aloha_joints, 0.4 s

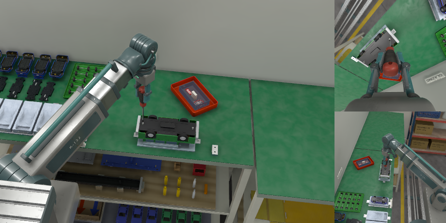R joints 34 108 50 50 0 -108 5, 492 -295 239, 0 0 -100, 63 78 0, 28. Torso joints 599. Base. Camera -562 -425 1337, 67 2 -74, 9 -99 5
[0.590, 1.892, 0.050, 0.050, 0.003, -1.892, 0.087, 0.30, 0.599, 0.000, 0.000, 0.000]

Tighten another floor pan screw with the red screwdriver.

[0.594, 1.893, 0.049, 0.049, 0.000, -1.892, -1.001, 0.24, 0.599, 0.000, 0.000, 0.000]
